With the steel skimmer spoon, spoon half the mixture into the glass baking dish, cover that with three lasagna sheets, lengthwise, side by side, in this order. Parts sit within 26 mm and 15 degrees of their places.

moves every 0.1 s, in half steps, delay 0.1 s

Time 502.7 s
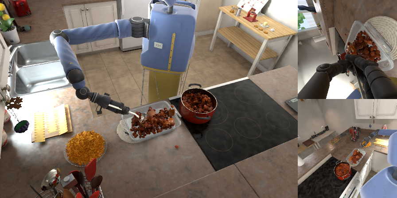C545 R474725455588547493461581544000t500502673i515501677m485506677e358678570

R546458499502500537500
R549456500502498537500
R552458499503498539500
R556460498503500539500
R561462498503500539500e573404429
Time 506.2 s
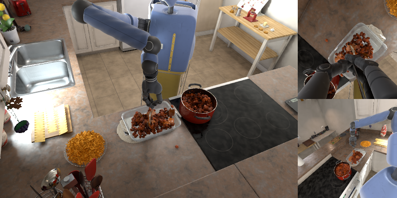C545 R513710452513599498413512547000t500502673i515501677m485505677e419610524

R503496501499500503500
hold
hold
R503496503500500500500
hold
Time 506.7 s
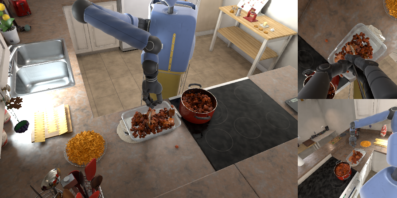C545 R513710452512599497412512547000t500502673i515501677m485505677e420610524

hold
hold
hold
hold
hold
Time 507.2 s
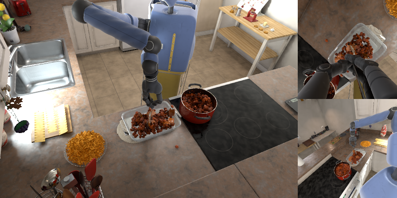C545 R513710452512599497412512547000t500502673i515501677m485505677e420610524

hold
hold
hold
hold
hold
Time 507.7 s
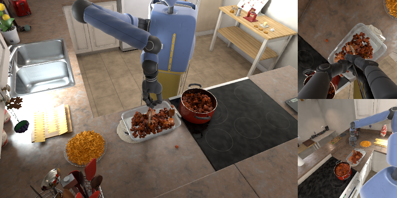C545 R513710452512599497412512547000t500502673i515501677m485505677e420610524

hold
hold
hold
hold
hold
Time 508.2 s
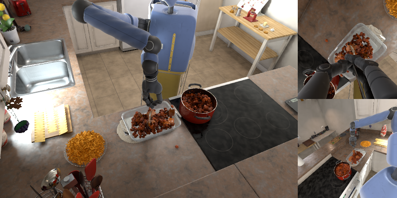C545 R513710452512599497412512547000t500502673i515501677m485505677e420610524

hold
hold
hold
hold
hold
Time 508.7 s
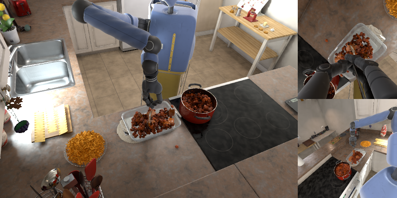C545 R513710452512599497412512547000t500502673i515501677m485505677e420610524

hold
hold
hold
hold
hold
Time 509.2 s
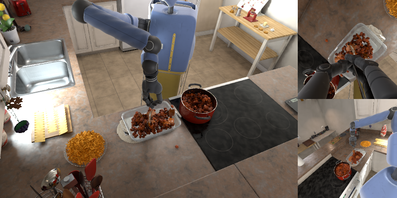C545 R513710452512599497412512547000t500502673i515501677m485505677e420610524

hold
hold
hold
hold
hold
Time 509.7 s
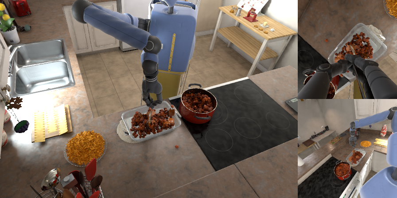C545 R513710452512599497412512547000t500502673i515501677m485505677e420610524

hold
hold
hold
hold
R513464506500498500500e517462518
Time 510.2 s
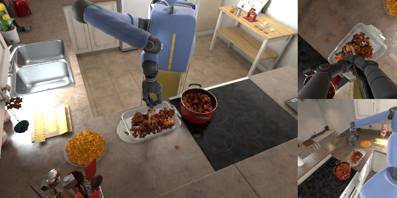C545 R513710452512599497412512547000t500502673i515501677m485505677e420610524

R526432514502494499500e529438528
R552422529501490497500e530448519
R572438539501488496500e525472506
R582454542502488493500e527484497
R586464543502486493500
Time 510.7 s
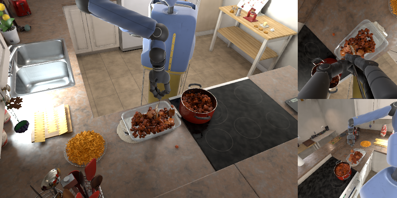C545 R525695459515599499410514540000t500502673i515501677m485505677e426599528

R589468544502484493500
R590468548502484493500
R590468548502486493500
R591472545502488493500
R594484546503488495500
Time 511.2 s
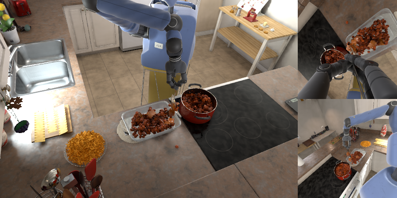C545 R548687470521598503406519528000t500502673i515501677m485505677e435596526

R597492549503490495500e545502478
R597498549503490495500e543510473
R599500549503490495500e547522463
R598500547501492496500
R596500548501492496500
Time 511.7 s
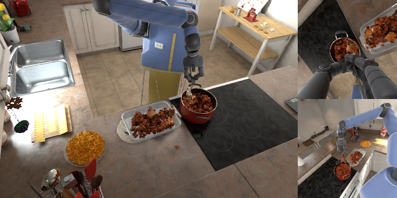C545 R574686483524597507404522520000t500502673i515501677m485505677e449597519

R597500549500492494500
R597502549502492493500
R594504546503492495500
R586508541501492496500
R565522531
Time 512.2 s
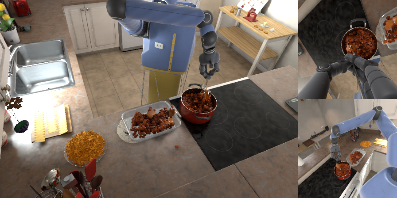C545 R599688495527596509404526513000t500502673i515501677m485505677e466599513

R540538518
R518548509
R501552502
R484552497
R475548494
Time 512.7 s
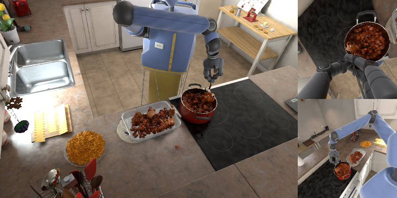C545 R606699498528596509404527511000t500502673i515501677m485505677e474605508

R463540491e465524491
R456532488t500512493i500487493m500486493e459516497
R452516484500498500500t500510495i500489495m500488495
R452498484
R468464486496492506500m500488494
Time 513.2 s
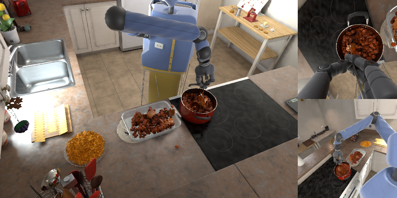C545 R594708494528595510404527511000t500502673i515501677m485505678e464611506

R485434488494486513500t500511494
R498420488492480515500t500512493i500487494m500487493
R496426482491478518500t500514492i500486493m500485492
R485452474489478518500t500517490i500484491m500483491
R477488470491478516500t500518489i500483490m500482490
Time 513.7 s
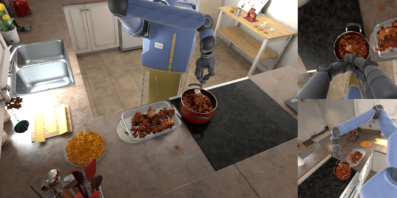C545 R589692489517598507402517495000t500502673i515501677m485505678e468596515

R482532479495486510500i500483491
R495562491m500482491e513520483
R502574499500498500500
R501566502503502495500
R503552508505510490500
